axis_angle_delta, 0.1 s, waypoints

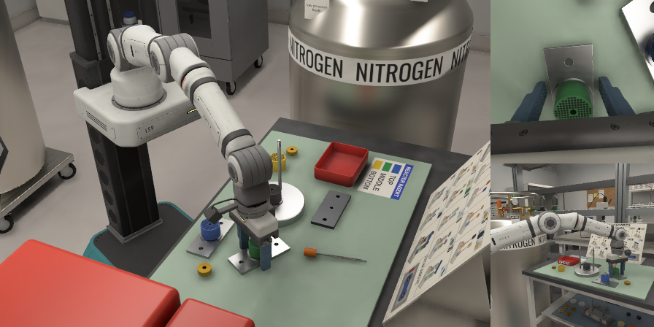R 787 -166 22, -1 0 -100, -99 10 1, 67. Base. Camera 1519 -741 900, -65 50 -57, 64 77 -5

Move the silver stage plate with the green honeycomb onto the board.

rotation: 0.54 0.62 0.57 0.2; gripper: 6.8
base: -0.1 0.0 -0.1
